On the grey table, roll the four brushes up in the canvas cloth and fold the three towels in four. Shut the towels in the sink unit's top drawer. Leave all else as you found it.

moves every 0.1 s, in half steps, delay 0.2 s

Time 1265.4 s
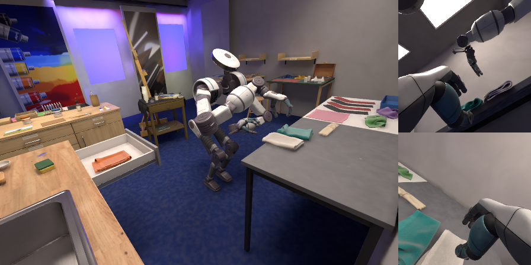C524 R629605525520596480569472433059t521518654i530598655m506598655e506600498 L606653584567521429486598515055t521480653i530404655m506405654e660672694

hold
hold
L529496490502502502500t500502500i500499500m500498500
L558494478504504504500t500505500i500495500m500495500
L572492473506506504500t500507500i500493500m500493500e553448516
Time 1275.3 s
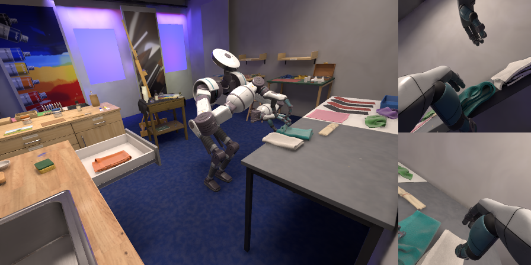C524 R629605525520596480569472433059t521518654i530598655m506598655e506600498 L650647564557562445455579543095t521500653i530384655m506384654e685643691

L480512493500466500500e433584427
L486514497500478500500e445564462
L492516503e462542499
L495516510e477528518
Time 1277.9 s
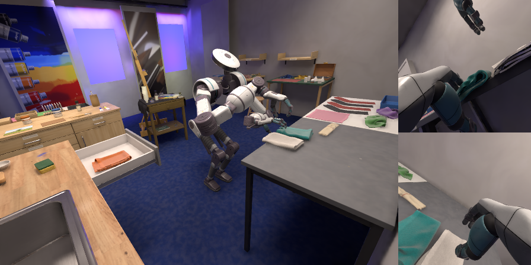C524 R629605525520596481569472433059t521518654i530598655m506598655e506601498 L646656570567561459448579532095t521500653i530384655m505384654e663670691

L508500507
L506500506
L508502505
L508502505i500501500m499500501
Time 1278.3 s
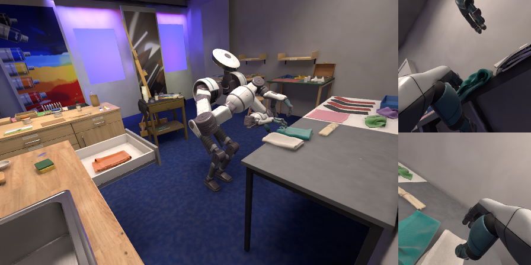C524 R629605525520596481569472433059t521518654i530598655m506598655e506601498 L648655571568561459448579532095t521500653i530384655m506385654e664669693

L506502504
L504500502
hold
Lm500500499
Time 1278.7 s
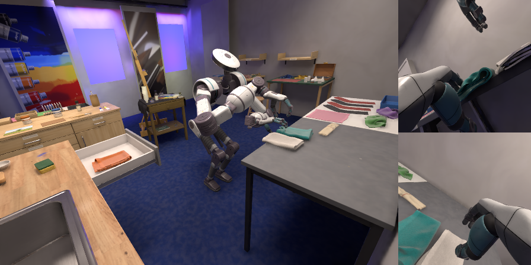C524 R629605525520596481569472433059t521518654i530598655m506598655e506601498 L649656572567561459448579532095t521500653i530385655m506384655e664668695

hold
L500498500
L500488500
L500478500i499500500e509492491
L500480500
hold
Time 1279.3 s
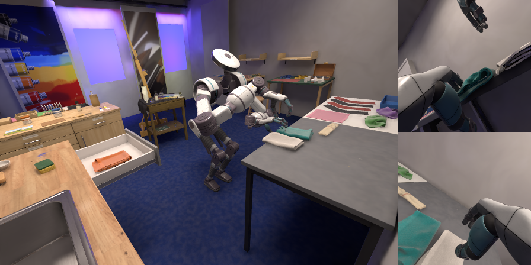C524 R629605525520596481569472433059t521518654i530598655m506598655e506601498 L649654572567562459447579532095t521500653i530385655m506384654e665668694

hold
Li501500500
L500500500500502500500t500498500i501502500m500502500
L496500498496510494500t500494500i500505500m500506500
L492500495491520487500t500491500i500508500m500509500
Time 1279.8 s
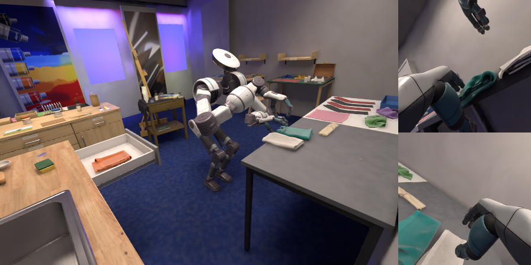C524 R629605525520596481569472433059t521518654i530598655m506598655e506600498 L649652572567562459447579532095t521500653i529385655m506384654e666667693

L495498492487526483500t500490500i500510500m500510500
L499496490485528483500t500497500i500502500m500501500
L503494486483530483500t501486500i500509500m500504500e535454549
L505494486481530483500t500499500i500503500e535452545
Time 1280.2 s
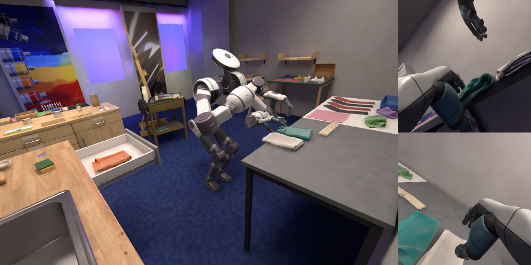C524 R629605525520596481569472433059t521518654i530598655m506598655e506600498 L648651570566552446460585533075t521490653i530395655m506395654e670662702

L509494487483526485500t500498500i500503500m500505500e527456538
L509494487485522489500t500490499i500507500m500505500e520466528
L511492487490514493500t499500500i500501500m500501500
L509490489i500499500
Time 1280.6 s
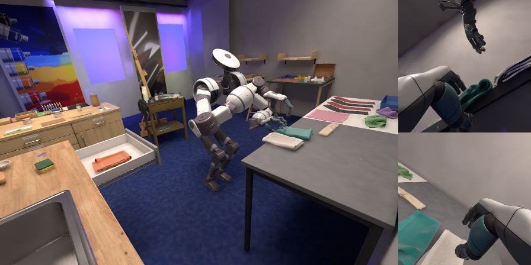C524 R629605525520596481569472433059t521518654i530598655m506598655e506601498 L648650567560539431475592530067t522486653i530399655m506397654e675655708

L509482493t500506500m500499500
L504478496t500502500i500498500
L502474498
L500472498
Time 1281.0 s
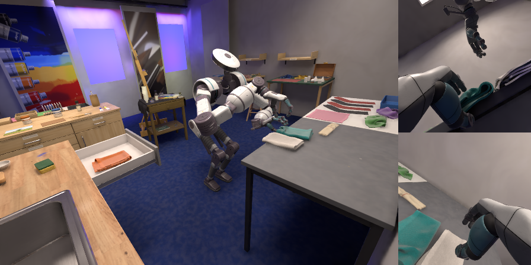C524 R629605525520596481569472433059t521518654i530598655m506598655e506601498 L650647564557534425479594527065t521485653i530400655m506399654e677652710

L500472498
L500476498e509490493
L500478498
L502480498
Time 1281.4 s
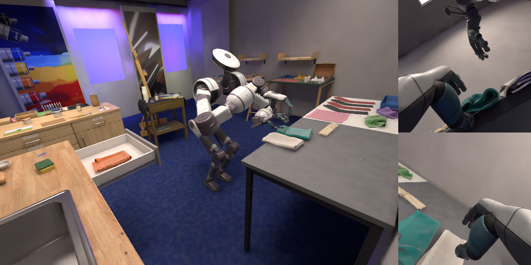C524 R629605525520596481569472433059t521518654i530598655m506598655e506600498 L650641564557534425479594527066t521485653i530399655m506399654e678650708

L504484496
L507488492
L509492489
L511496489
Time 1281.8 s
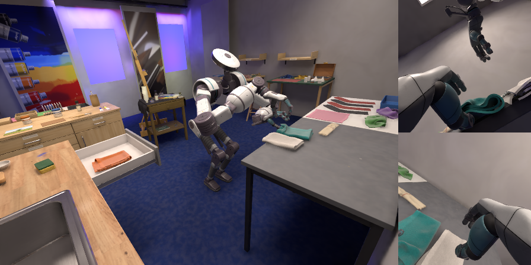C524 R629605525520596480569472433059t521518654i530598655m506598655e506600498 L651637563557534425479594527066t521485653i530399655m506399654e679649707

L511500489
L511500489
L507500492
hold
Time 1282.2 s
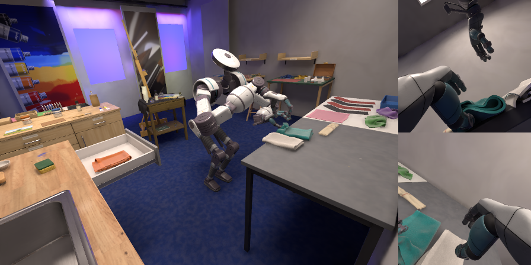C524 R629605525520596480569472433059t521518654i530598655m506598655e506600498 L653636561557534425479594527066t521485653i530399655m506399654e680649706

hold
hold
hold
hold
hold
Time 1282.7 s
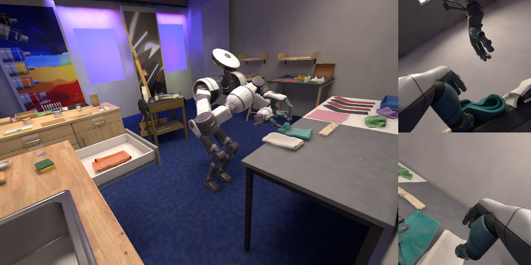C524 R629605525520596481569472433059t521518654i530598655m506598655e506600498 L654636560557534425479594527066t521485653i530399655m506399654e680649706

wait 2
L504500496510500507500e509488491
L507500490519500515500
L509498489525500518500
L507500490525500518500
L507498490525500518500e520476475
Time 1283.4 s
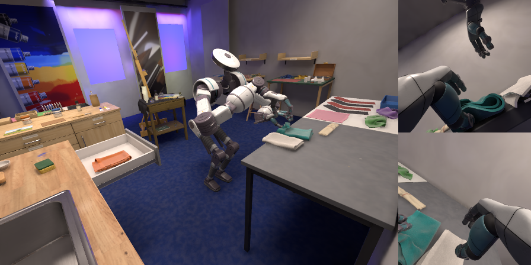C524 R629605525520596480569472433059t521518654i530598655m506598655e506600498 L655637559554544429473590535066t521485653i530399655m506399654e681647704

L505500490523500518500
L504498494515500513500
L502500498
hold
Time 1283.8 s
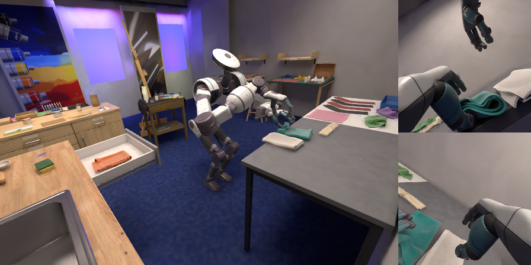C524 R629605525520596480569472433059t521518654i530598655m506598655e506600498 L656638557547563438462578550066t521485653i530399655m506399654e685642699

hold
L502502496510500507500t500497500i500503500m500503500
L505504492521500514500t500495500i500505500m500505500
L507504490525500518500t500495500i500505500m500505500
